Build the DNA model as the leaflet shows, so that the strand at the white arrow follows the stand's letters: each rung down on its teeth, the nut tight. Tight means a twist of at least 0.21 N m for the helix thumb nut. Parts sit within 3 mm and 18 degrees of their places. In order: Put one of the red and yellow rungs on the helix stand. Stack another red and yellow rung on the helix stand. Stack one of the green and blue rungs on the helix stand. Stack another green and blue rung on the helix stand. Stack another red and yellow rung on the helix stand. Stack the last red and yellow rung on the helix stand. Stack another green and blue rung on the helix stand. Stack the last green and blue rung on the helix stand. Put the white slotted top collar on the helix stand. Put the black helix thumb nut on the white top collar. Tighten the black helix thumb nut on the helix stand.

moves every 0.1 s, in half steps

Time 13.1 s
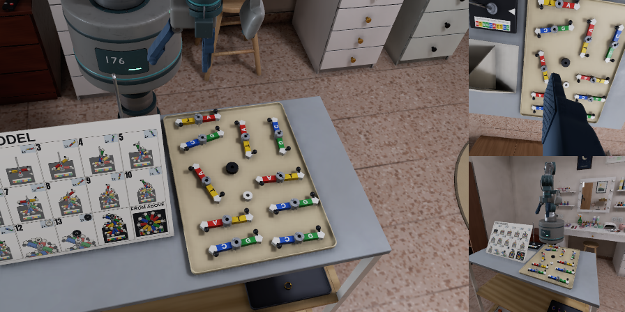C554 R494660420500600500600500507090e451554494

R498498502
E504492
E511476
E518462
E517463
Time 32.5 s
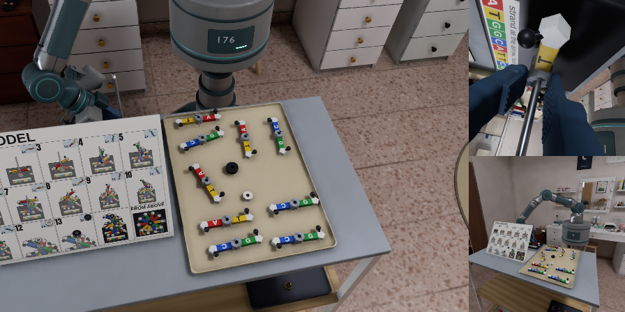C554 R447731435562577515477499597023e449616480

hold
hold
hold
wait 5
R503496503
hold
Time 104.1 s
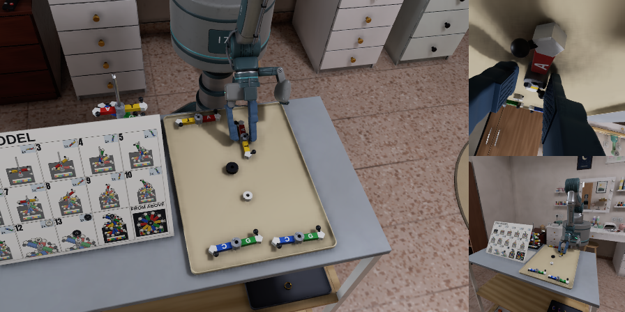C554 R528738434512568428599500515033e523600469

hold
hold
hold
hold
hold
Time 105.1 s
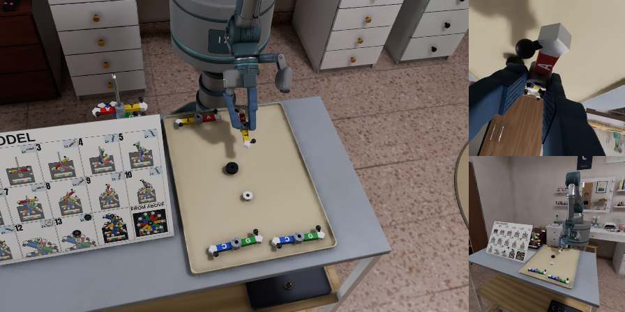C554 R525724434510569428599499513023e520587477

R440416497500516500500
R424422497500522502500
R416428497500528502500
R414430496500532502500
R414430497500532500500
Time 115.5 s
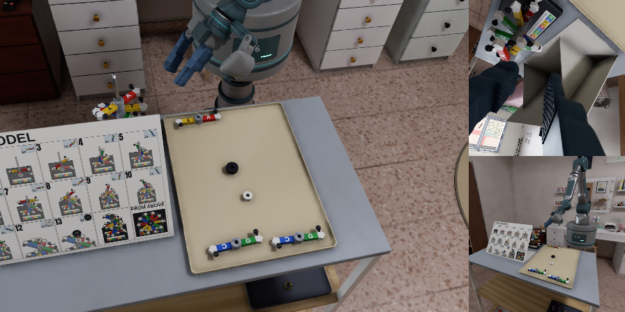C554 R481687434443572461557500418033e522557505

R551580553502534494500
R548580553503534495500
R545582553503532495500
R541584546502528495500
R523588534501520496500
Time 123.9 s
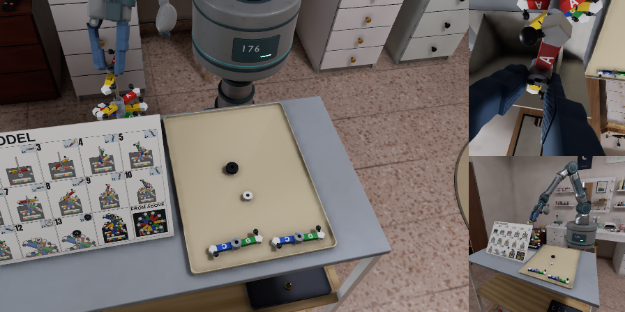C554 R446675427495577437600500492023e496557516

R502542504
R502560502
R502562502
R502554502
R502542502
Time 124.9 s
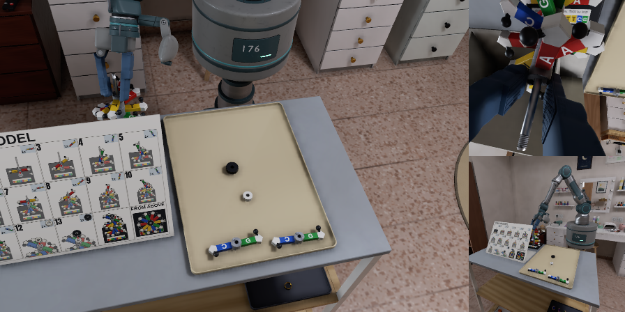C554 R447696427495577437600500492023e486566506

hold
hold
hold
R502498502500500500510
hold
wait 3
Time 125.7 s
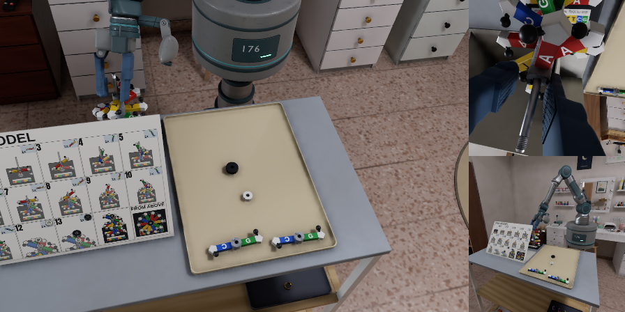C554 R447696427495577437600500492033e486566505

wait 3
R504496504
R508494505
R509484517
R507472536
R504454554498502500500
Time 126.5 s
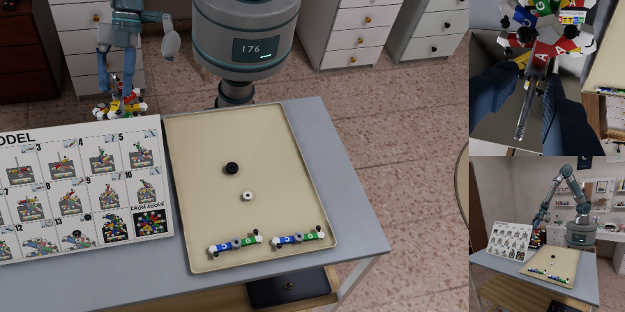C554 R448693431495577437600500492033e488563509

R506440562498504502500
R526426546500512500500
R548420522502522498500
R565424491502530498500
R575436465502534500500
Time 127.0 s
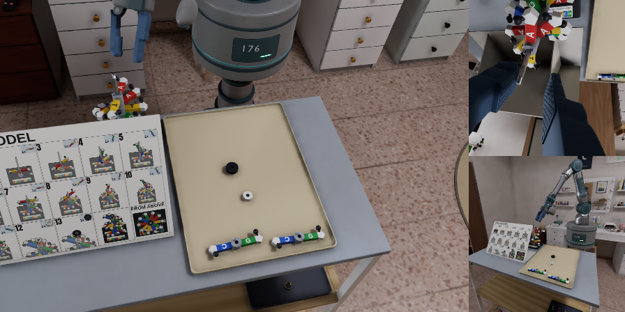C554 R455676439487577438598500480033e506552525

R578452445502538500500
R575468438502540499500
R565486441500536500500
R554498445498532501500
R546504442497532502500
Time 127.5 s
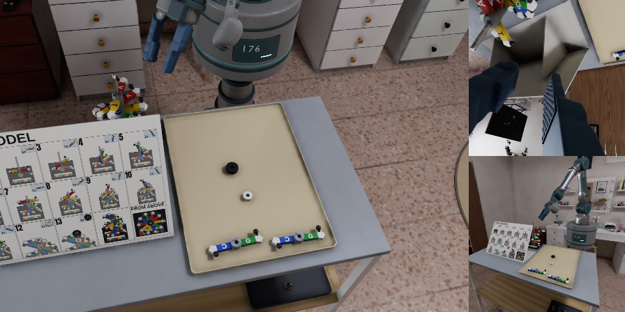C554 R474668424467578447585501448033e518551521

R549520435496538500500
R554536428497544500500
R556548425498544501500
R557554427499542501500
R554556431497540500500
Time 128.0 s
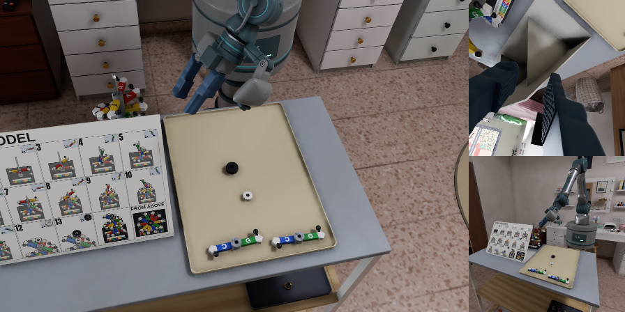C554 R489679403447577465556501417033e525563494

R553554430497538501500
R554554430497534501500
R555554427498528499500
R555554427498520499500
R555556426500512500500
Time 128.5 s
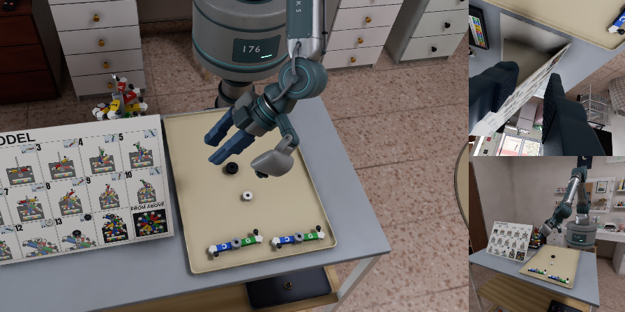C554 R503694383439577482528500404033e535585469

R554556425
R555556424
R554556426
R547560430
R530572438
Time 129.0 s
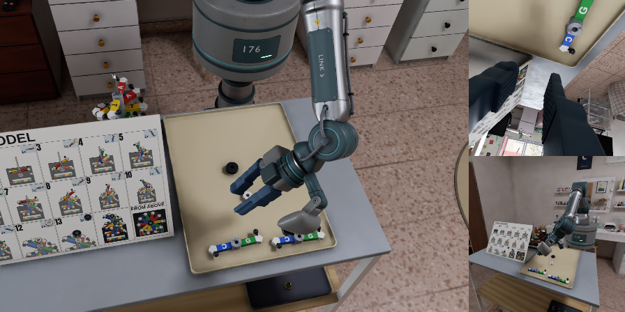C554 R518711363438577485525501403033e544613455

R515578448
R499568466
R490548485
R487526494
R492510498
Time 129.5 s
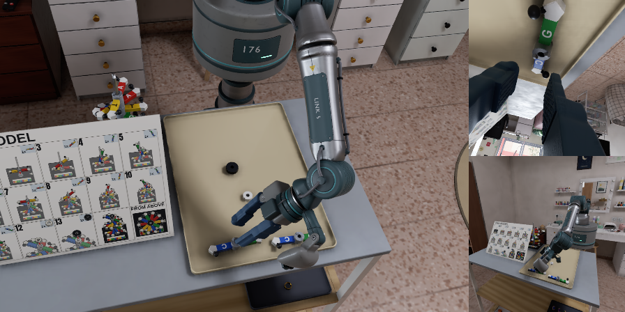C554 R519726355438577484526501403033e544633449

R498502501
hold
hold
hold
R499500502
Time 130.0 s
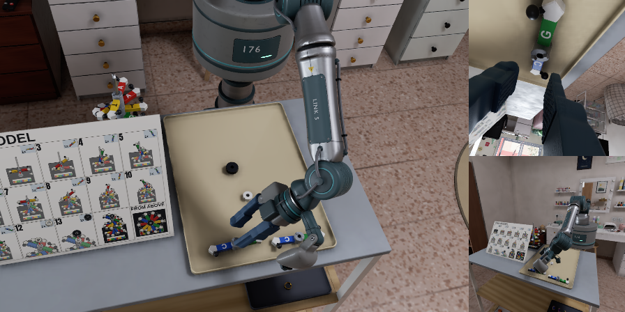C554 R518728355438577483527500404033e544633449

R493512502498500501500
R487524502
R487532503499498502500
R489534501
R493530502
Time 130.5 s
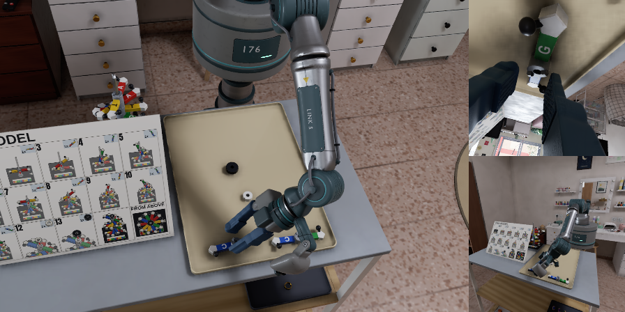C554 R516736354438576482527500404033e543638448

R497522503
hold
R499500504
hold
R499498504500500500468
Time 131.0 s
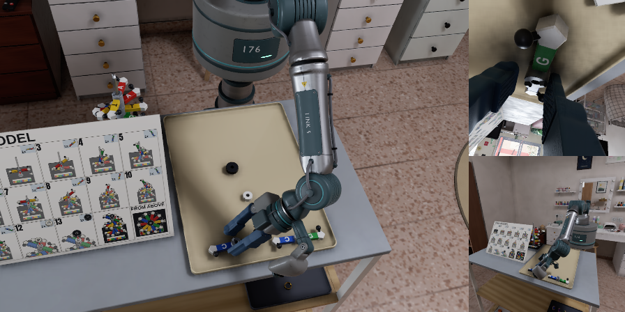C554 R515738355438576482527500404033e543640448

hold
hold
R501496502
hold
hold
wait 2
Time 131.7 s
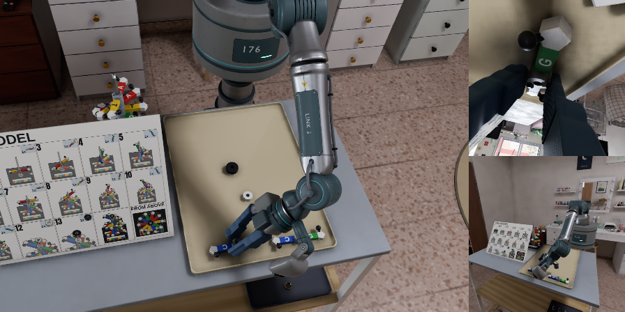C554 R515738354438576482527500404023e543641448

R499478504
R498456506
R497430512
R491416522
R481410538
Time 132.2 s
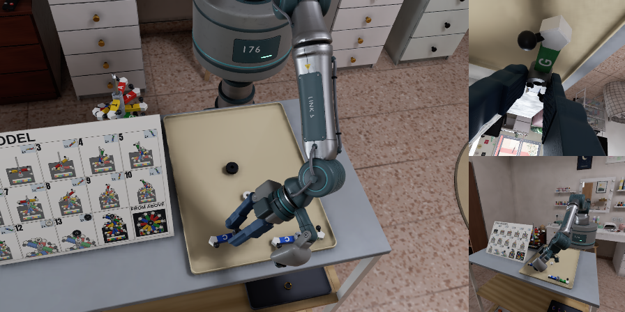C554 R515726356438576481528499404023e542627450

R472412554500500500500
R466416565
R465420571500498500500
R465428569502490501500
R468432565502478501500
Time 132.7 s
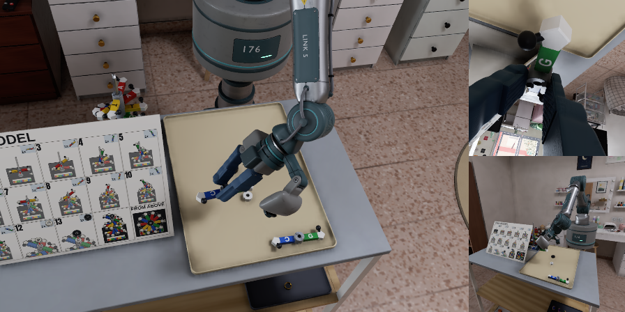C554 R507706371438576479530498405023e537596462

R468432563502468501500
R468430565500462500500
R467430569503456499500
R471430571503450499500
R469428571503446500500
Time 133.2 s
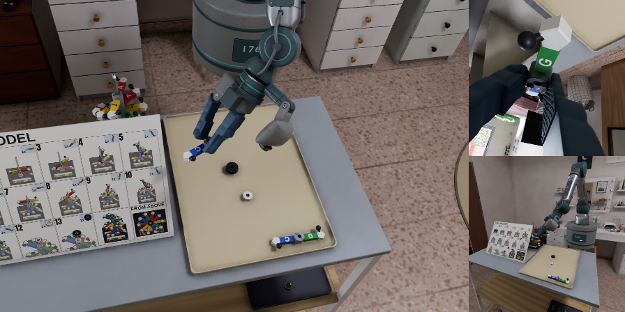C554 R498688388449576459562499421023e528569485

R469428572501442498500
R466428569501440499500
R462428567500438500500
R454434561498438501500
R444444554498440501500
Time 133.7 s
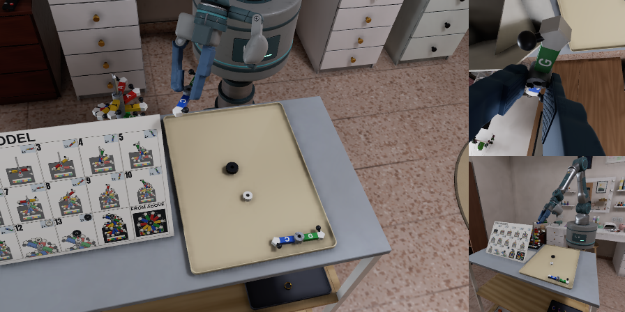C554 R488667407482576437596499472023e517553515

R430462545500442500500
R416478534502444500500
R407500519504446500500
R401516509502448500500
R401526513502452500500
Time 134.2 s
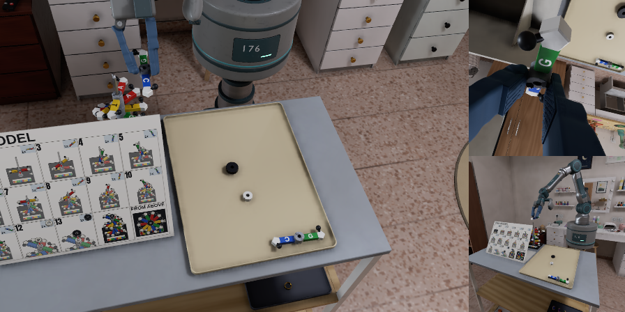C554 R468663415514576437598499520023e501556515

R407526526500458500500
R422522536499466502500
R435518539497476501500
R457512532499486502500
R473508524
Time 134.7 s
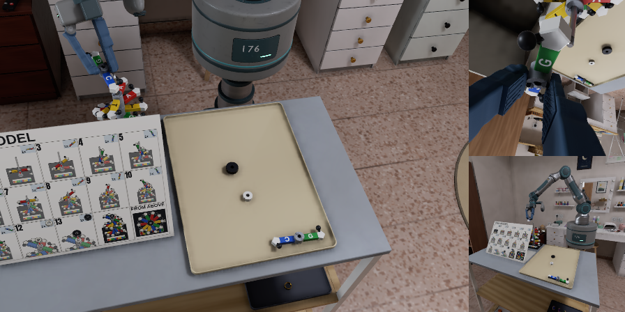C554 R446670423533576444586499551023e482565510

R486504515
R491502511
R495500509
R497498505
hold
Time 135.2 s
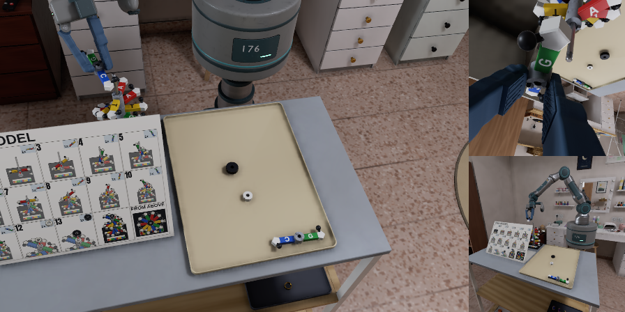C554 R442671426533577445586500552023e481566511

R501498503
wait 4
R503496502
hold
hold
R502496504
hold
hold
R516500512501500498500
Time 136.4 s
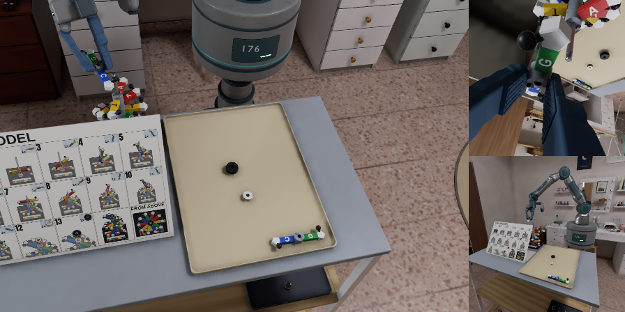C554 R442671426533577445586500551023e481566511

R530504520501498498500
R533508522501498498500
R526510518
R515516509
R507518504
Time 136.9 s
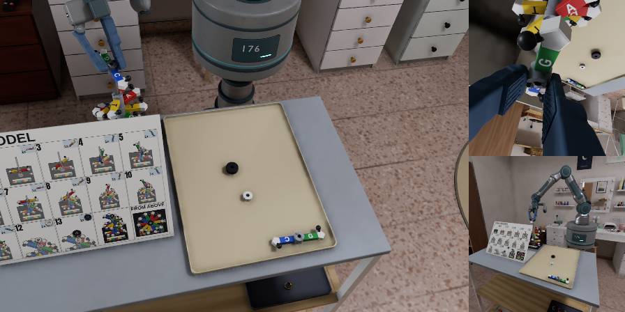C554 R448674429534577446585498552023e483564512

R501524503
R501532503
R502544504
R502552504
R502548504
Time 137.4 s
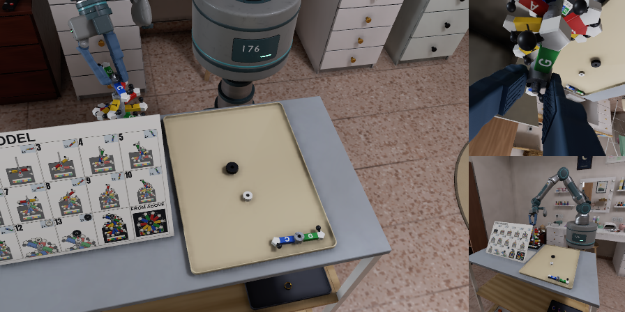C554 R448685429535577446585498552023e478569508

R502536504
R502522504
R502514504
R502506504
hold
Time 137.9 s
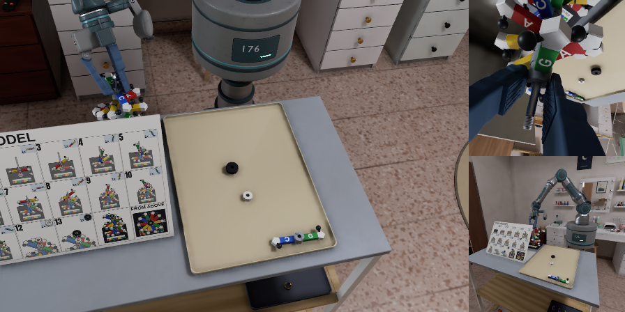C554 R448692430535577446585498552023e476572506

hold
R503498502500500500510
hold
hold
R501498503
hold
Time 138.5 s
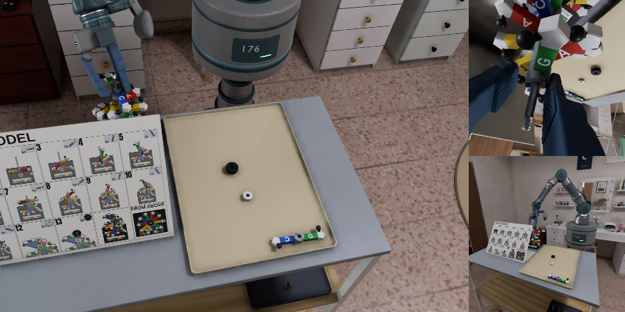C554 R449692430535577446585498552033e476572506

hold
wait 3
R504496505
R505494508
R499484518
R487472530
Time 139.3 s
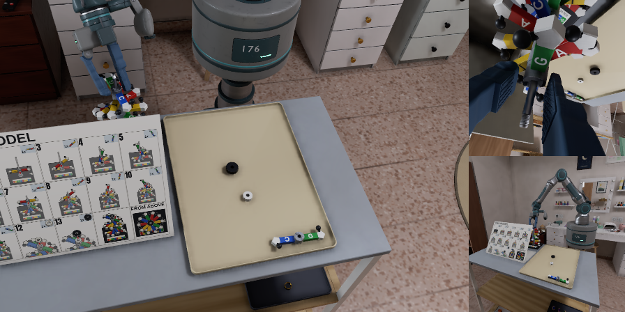C554 R449691430535577446585498552033e476571507

R476458544
R474448552
R491432553500504500500
R516422547500512500500
R552432519501524503500
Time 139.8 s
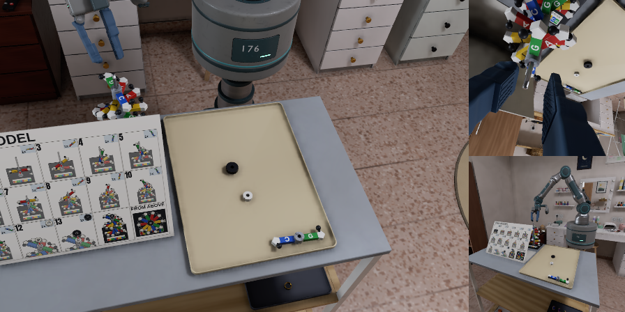C554 R445678442533577445587499550033e483562519

R577458487503534504500
R589488463506542501500
R587510451506546500500
R581524445508552500500
R579530443508556500500
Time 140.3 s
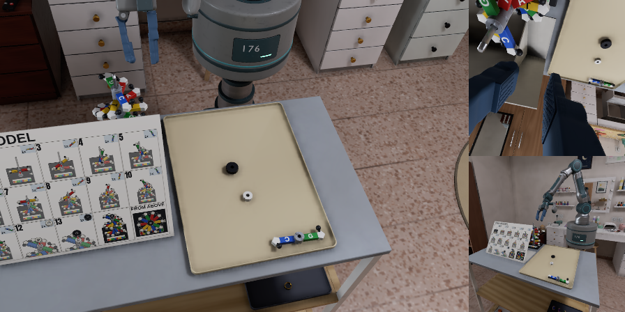C554 R465673435510579440599499515033e505553522

R576532441506558501500
R575534441506560500500
R573534439506562499500
R574532439508562498500
R574532441507562495500
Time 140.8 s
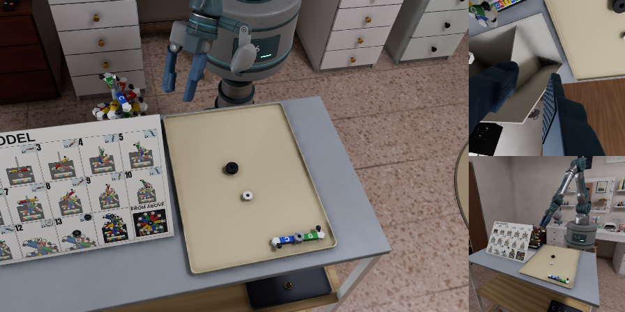C554 R487684416476584452589500454033e517556507

R576532441504562495500
R576532442505560497500
R575532440505558496500
R576532439501554496500
R575532439501550496500
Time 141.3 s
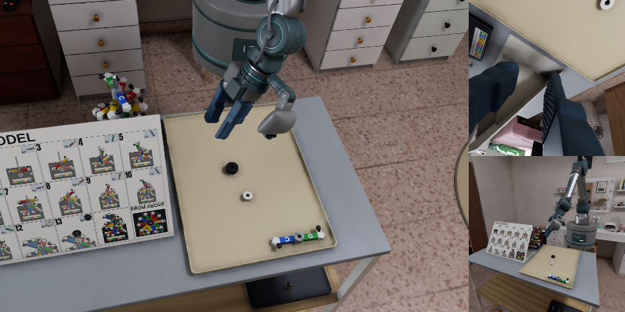C554 R507693400458587475550500414033e530570484

R578534439500546496500
R581534441501540494500
R582534441500532496500
R580534440499522496500
R577536440498512498500
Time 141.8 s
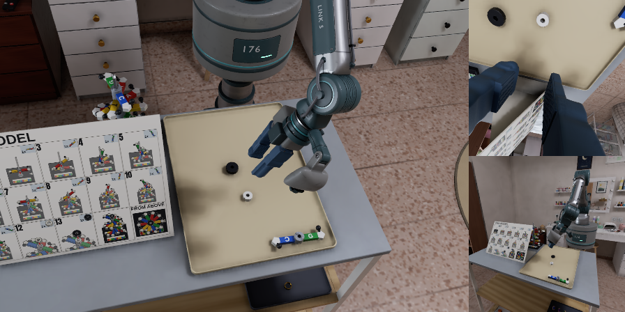C554 R529703383456590492518500402033e542591466

R577534439
R575532440
R570530441
R560532445
R549534451
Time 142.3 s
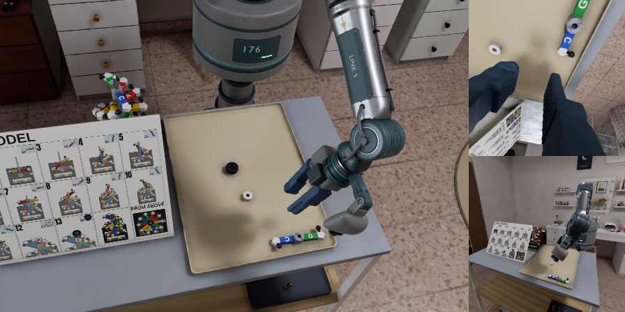C554 R548712367456590493515500401033e553616456

R535546461
R521556469498500502500
R507556481
R499548492498498498500
R496528499
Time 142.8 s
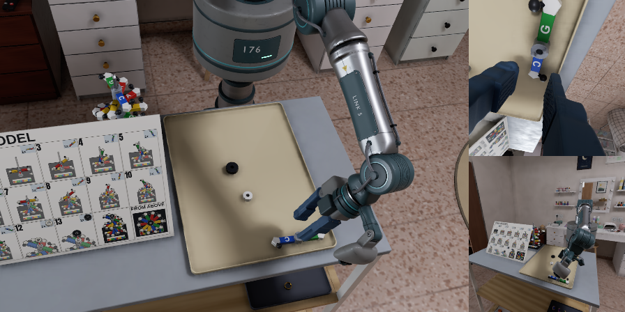C554 R554726359456590493516500401033e556640451

R495512503
R499502504
hold
hold
R497498504
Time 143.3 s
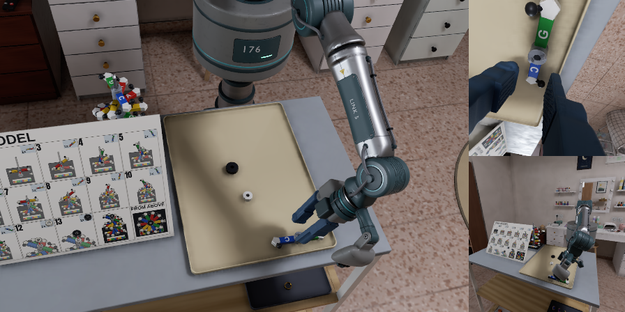C554 R554729359457590492516499401033e556641451

R497500504
R493512507500498500500
R488524508
R488532508
R490534508
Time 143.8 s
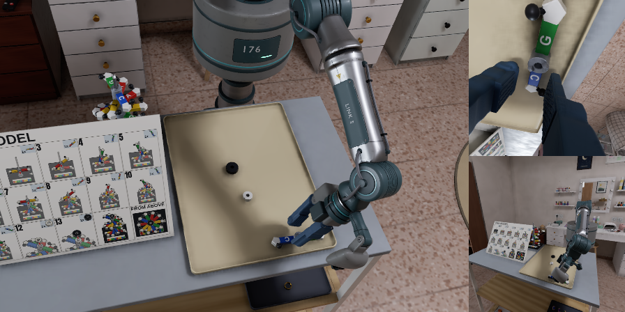C554 R552735360457590492517500401033e555642451

R493530507500498500500
R495520505
R497510504500500500500
R499502504
hold
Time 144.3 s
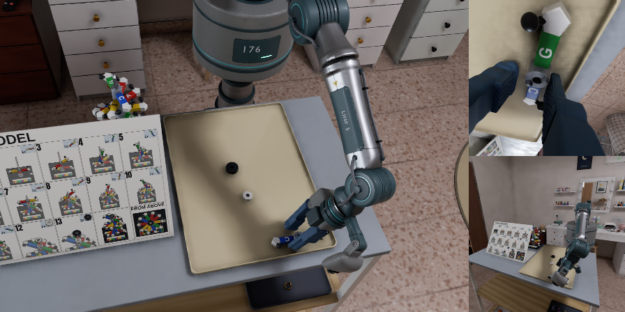C554 R551739360457590492517500402033e555646450

R499494504500500500467
hold
hold
hold
hold
